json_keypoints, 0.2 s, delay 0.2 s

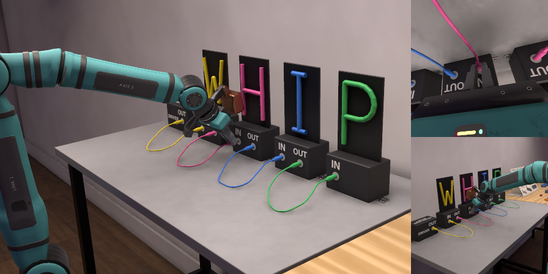R 670 38 52, 59 17 -79, -27 96 0, 11. Camera 108 -1462 579, 29 91 -30, 94 -32 -6
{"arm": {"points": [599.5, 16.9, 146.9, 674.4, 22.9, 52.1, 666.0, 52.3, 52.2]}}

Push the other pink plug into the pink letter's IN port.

{"arm": {"points": [613.3, 20.4, 146.6, 687.1, 31.5, 52.1, 681.6, 50.7, 52.2]}}
